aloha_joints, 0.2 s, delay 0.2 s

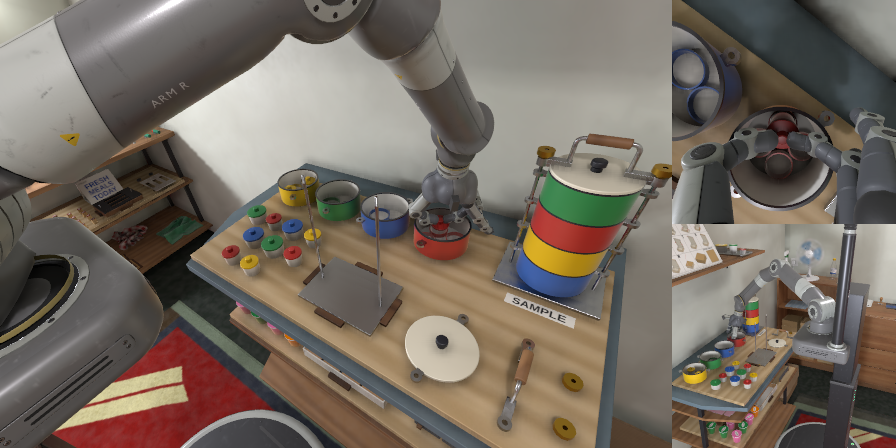R joints 33 64 19 75 -18 40 27, 733 -202 71, 22 13 -97, 55 -84 1, 9, tips 0 -19 157, 30 95 176, 0 13 160, -30 105 172. Torso joints 866. Base. Camera 115 -411 582, 58 52 -62, 60 -79 -11
[0.573, 1.120, 0.327, 1.306, -0.314, 0.690, 0.471, 0.06, 0.000, -0.019, 0.157, 0.030, 0.095, 0.176, 0.000, 0.013, 0.160, -0.030, 0.105, 0.172, 0.866, 0.000, 0.000, 0.000]

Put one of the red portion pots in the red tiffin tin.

[0.573, 1.119, 0.327, 1.307, -0.313, 0.691, 0.470, 0.10, 0.000, -0.022, 0.157, 0.030, 0.095, 0.176, 0.000, 0.016, 0.160, -0.030, 0.107, 0.172, 0.866, 0.000, 0.000, -0.001]
